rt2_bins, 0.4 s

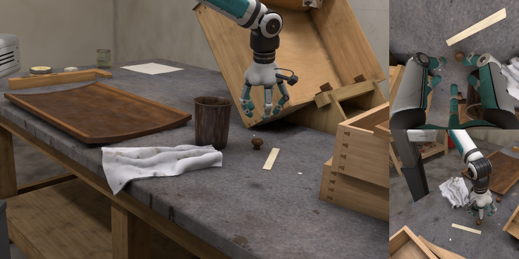R 447 -677 123, 18 -7 -98, 17 98 -4, 60, tips 0 -38 146, 36 -12 146, 23 31 147, -22 31 147, -36 -12 146. Camera -744 -503 449, 95 1 -32, 3 -100 4

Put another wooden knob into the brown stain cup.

0 130 131 99 121 123 132 158 128 128 128 128 128 128 128 128 128 128 128 128 128 128 128
